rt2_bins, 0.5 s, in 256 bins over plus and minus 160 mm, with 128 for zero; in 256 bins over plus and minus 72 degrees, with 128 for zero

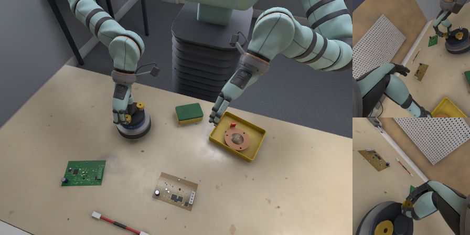R 575 -140 862, 0 0 -100, 100 -2 0, 17, tips 14 24 104, 18 54 106, 3 54 105. L 515 132 953, 1 0 -100, -93 35 -1, 81, tips 13 16 100, 18 -95 101, 3 -95 102. Base. Camera 851 103 1353, -54 -17 -82, -32 95 2

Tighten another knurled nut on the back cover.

0 128 127 128 128 128 126 248 128 128 128 128 128 128 128 128 128 128 128 128 128 128 128 0 128 128 128 128 128 128 128 128 128 128 128 128
